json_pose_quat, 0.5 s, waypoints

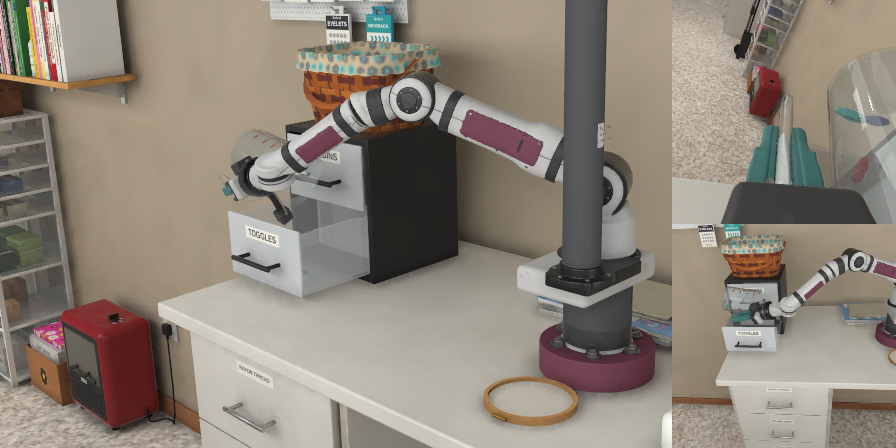R 697 168 212, 92 -25 -31, -14 -93 33, 10. Camera -765 1143 636, 74 -62 -28, -65 -75 -5
{"arm": {"position": [0.697, 0.168, 0.212], "rotation": [0.181, 0.808, 0.037, 0.559], "gripper": 0.010}}

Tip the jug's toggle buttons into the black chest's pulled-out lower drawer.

{"arm": {"position": [0.691, 0.168, 0.219], "rotation": [0.185, 0.757, 0.024, 0.626], "gripper": 0.000}}
